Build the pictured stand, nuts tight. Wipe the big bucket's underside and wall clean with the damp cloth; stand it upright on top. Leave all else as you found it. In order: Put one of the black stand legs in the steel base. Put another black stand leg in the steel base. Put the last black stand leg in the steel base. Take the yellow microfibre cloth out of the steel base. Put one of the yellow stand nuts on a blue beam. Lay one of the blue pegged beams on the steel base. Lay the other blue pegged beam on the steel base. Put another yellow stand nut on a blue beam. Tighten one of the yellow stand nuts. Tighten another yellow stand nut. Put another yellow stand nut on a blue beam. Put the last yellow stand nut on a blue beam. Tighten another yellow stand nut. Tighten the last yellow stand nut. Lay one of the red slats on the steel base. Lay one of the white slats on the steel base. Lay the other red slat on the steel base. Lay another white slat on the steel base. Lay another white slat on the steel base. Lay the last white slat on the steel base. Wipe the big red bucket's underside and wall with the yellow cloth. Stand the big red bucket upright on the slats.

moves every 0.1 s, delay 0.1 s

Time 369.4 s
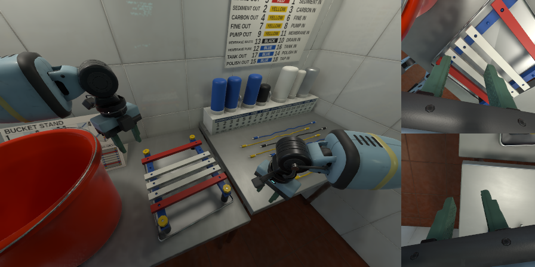C540 R556623306499600501440499580037e624550273 L440585327500600500553500585048e381531278 E500540

L476472495500518501500
L476471495500518500500
L476471494499518500500
L476472494499518501500
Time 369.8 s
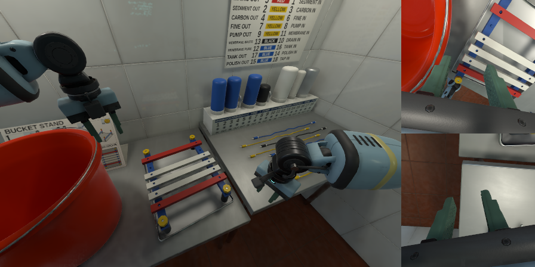C540 R556623306499600501440499580037e624550273 L428570325500600500577500564048e376528271 E500540

L479476496500516500500
L484480497500513500500
L491489498500507500500
hold
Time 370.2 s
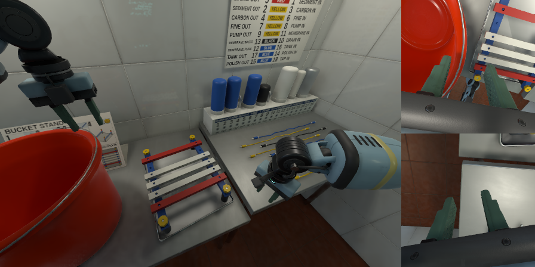C540 R556623306499600501440499580037e624550273 L420561323500600499588500547048e373526267 E500540

L500500500
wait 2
B499502500
B498505500
B496508500
